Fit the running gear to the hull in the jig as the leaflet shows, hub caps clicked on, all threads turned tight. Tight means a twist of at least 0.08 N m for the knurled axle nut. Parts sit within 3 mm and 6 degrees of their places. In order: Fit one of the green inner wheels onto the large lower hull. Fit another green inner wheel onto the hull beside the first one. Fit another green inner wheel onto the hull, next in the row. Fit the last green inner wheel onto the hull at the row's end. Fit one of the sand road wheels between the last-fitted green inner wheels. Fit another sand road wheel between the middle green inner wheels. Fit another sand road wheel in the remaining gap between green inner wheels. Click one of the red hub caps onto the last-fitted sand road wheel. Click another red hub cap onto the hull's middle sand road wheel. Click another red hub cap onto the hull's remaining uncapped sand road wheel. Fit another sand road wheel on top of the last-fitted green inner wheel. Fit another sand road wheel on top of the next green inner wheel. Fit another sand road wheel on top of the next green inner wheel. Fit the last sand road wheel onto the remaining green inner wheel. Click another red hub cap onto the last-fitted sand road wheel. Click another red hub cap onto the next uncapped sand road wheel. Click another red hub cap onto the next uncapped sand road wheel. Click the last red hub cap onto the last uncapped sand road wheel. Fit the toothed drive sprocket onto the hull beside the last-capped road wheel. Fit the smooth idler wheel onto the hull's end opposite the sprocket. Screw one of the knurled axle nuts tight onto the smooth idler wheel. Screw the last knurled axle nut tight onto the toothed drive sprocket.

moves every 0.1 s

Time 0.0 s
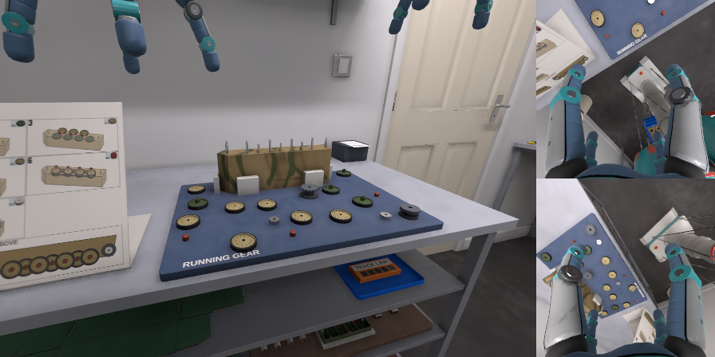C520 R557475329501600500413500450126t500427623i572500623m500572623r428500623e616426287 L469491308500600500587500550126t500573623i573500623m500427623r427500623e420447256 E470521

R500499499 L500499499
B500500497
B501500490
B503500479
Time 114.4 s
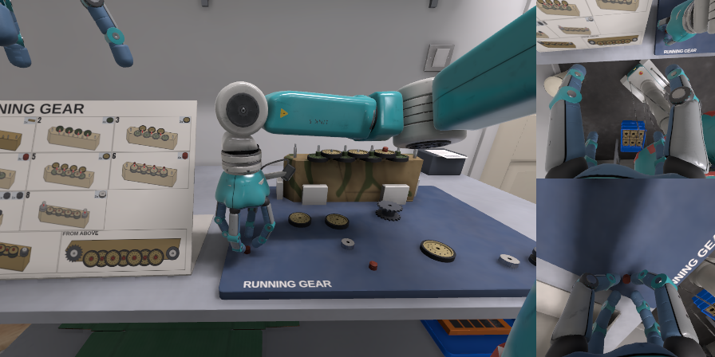C521 R490560329500600500475500403025t500481623i519500623m500519623r481500623e562510340 L451494298500600500573500568126t500573623i573500623m500427623r427500623e415450236 E457521

R501502499
R501503499
R501503500
R501503500
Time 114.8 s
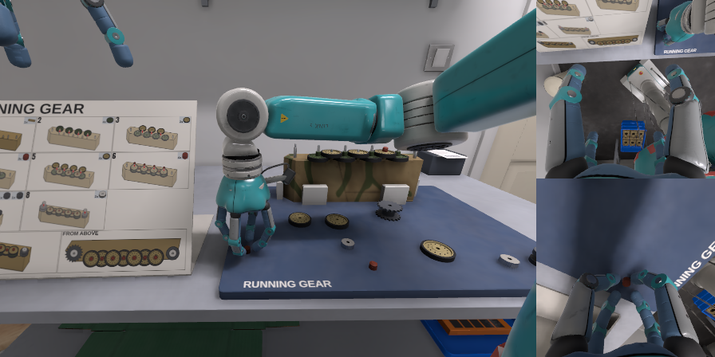C521 R490562329500600500475500403025t500481623i519500623m500519623r481500623e562511339 L451494298500600500573500568126t500573623i573500623m500427623r427500623e415450236 E457521

R501503499
R501504499
R501504499
R501503500
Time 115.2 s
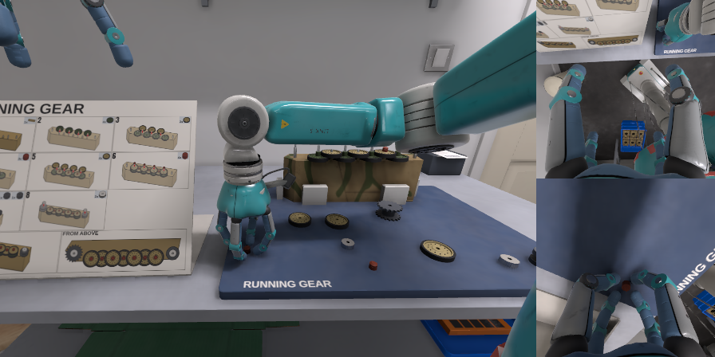C521 R490564329500600500475500403025t500481623i519500623m500519623r481500623e563512339 L451494297500600500573500568126t500573623i573500623m500427623r427500623e415450236 E457521

R500499499
hold
hold
R501499500
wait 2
Rt500501500m500499500r501500500
Rt500505500i495500500m500495500r505500500
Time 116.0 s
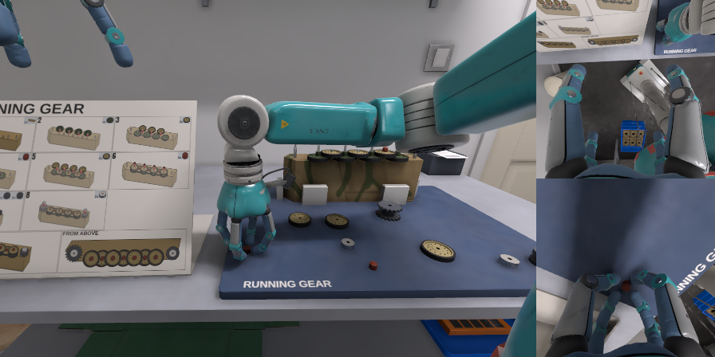C521 R490564329500600500475500403024t500481623i519500623m500519623r481500623e563512339 L451494298500600500573500568126t500573623i573500623m500427623r427500623e415450236 E457521

R501498499
Rt500505500i495500500m500494500r505500500
Rt500505500i495500500m500494500r505500500
Rt500505500i495500500m500494500r505500500
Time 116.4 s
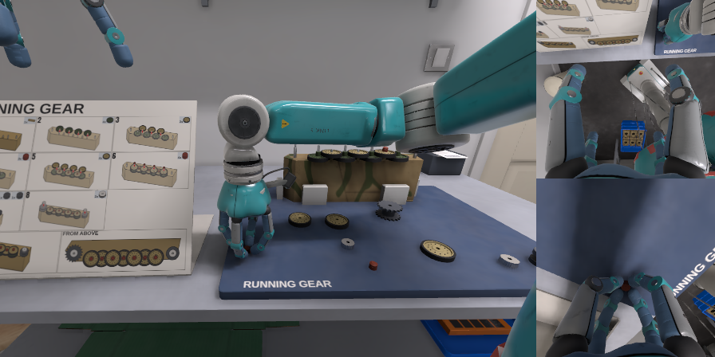C520 R492562331500600500474500403013t500487623i514500623m500513624r487500623e564510340 L451492300500600500574500567126t500573623i573500623m500427623r427500623e414448239 E457521

Rt500505500i495500500m500494500r505500500
Rt500500499m500498499r506500500
Rt500503498i495500497m500494497r505500497
Rt500507496i490500494m500488493r510500494
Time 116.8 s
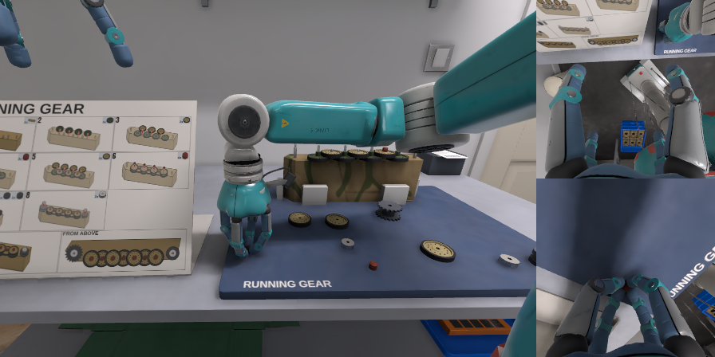C521 R490564329500600500475500403009t500489623i512500624m500511624r490500624e563512339 L451494298500600500573500568126t500573623i573500623m500427623r427500623e415450236 E457521

Rt500511494i485500490m500484490r514500490
Ri485500491m500484491r515500491
hold
Rr514500492
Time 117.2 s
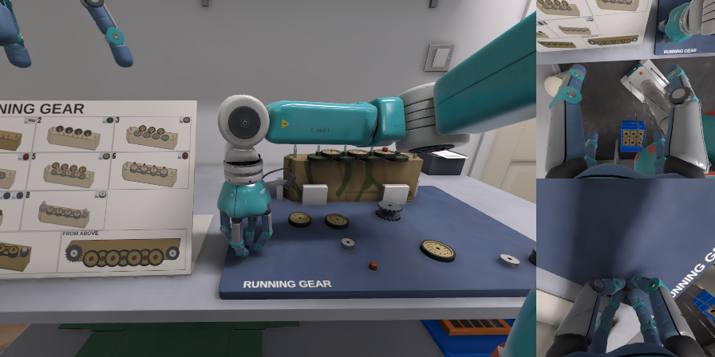C521 R491564329500600500475500403007t500490623i510500623m500510623r490500623e563512339 L451494298500600500573500568126t500573623i573500623m500427623r427500623e415450236 E457521

hold
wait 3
R501493500
R503487501501501500500
R510481507500504500500
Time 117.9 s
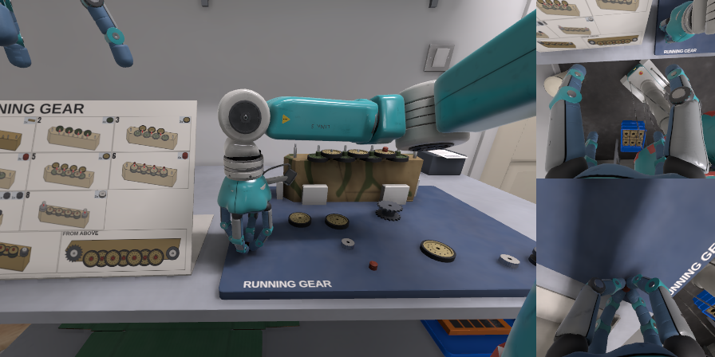C520 R492560332500600500473500404007t500490623i510500623m500510623r490500623e564509340 L451492300500600500574500567126t500573623i573500623m500427623r427500623e414448239 E457521

R519477514500507500500
R529476522500508500500
R535476527500508500500
R538475529499508500500
